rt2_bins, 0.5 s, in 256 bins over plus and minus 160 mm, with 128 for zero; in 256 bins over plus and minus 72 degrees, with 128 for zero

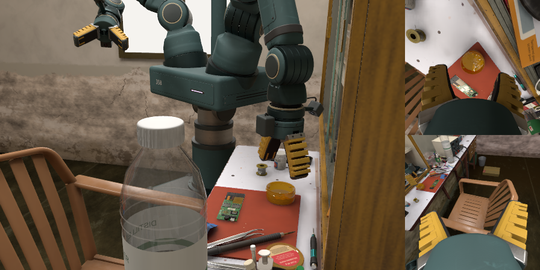R 438 -8 286, 55 69 -47, 81 -58 9, 87. L 333 551 79, 0 0 -100, 26 97 0, 73. Camera 887 977 365, -60 -73 -31, -77 64 -1

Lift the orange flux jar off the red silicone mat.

0 128 128 128 128 128 128 1 128 128 114 128 128 128 44
